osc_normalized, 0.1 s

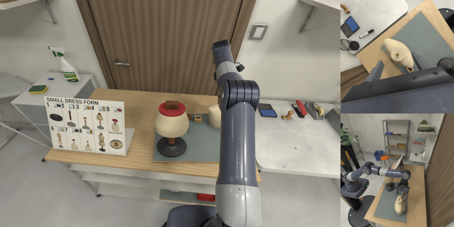R 680 -78 1062, -13 -32 -94, -94 35 1, 81. Base. Head 5 46. Camera 22 160 1555, 69 6 -72, 9 -100 0

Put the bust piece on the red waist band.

[-0.005, -0.012, -0.069, 0.000, 0.000, 0.000, -0.48, 0.000, 0.000, 0.000, 0.000, 0.000]
